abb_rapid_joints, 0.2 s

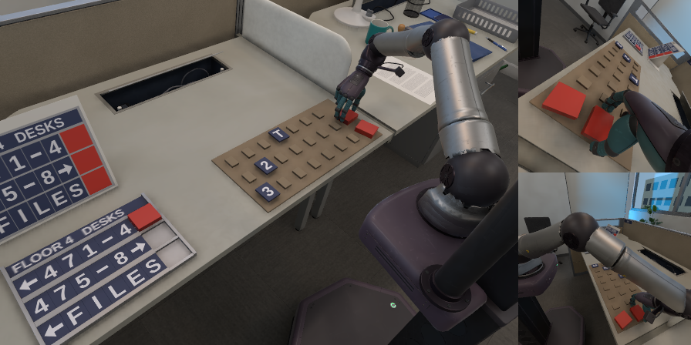R joints 31 71 7 49 19 87 -139, 576 -191 29, 0 0 -100, -29 96 1, 69, tips 15 5 125, 23 89 125, 6 89 125, -10 40 66, -22 39 60. Torso joints 630. Base. Camera -141 657 794, 56 -41 -72, -49 -86 10
MoveAbsJ [30.8,71.1,7.4,48.8,19.0,87.5,-139.1], vmax, fine, tool0;
g_MoveTo 68.7;
Set_thumb [15.2,5.0,124.5];
Set_index [23.3,88.8,125.2];
Set_middle [5.9,88.5,125.3];
Set_ring [-9.8,40.0,65.6];
Set_little [-21.5,38.7,59.9];
Set_torso [630.1];
Set_base [0.0,0.0,0.0];

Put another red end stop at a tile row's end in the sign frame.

MoveAbsJ [30.8,71.0,7.4,49.0,19.0,87.4,-139.1], vmax, fine, tool0;
g_MoveTo 67.2;
Set_thumb [15.2,7.1,124.5];
Set_index [23.2,85.9,125.2];
Set_middle [6.0,86.1,125.3];
Set_ring [-9.8,39.9,65.6];
Set_little [-21.3,38.6,59.8];
Set_base [-0.1,-0.1,0.0];
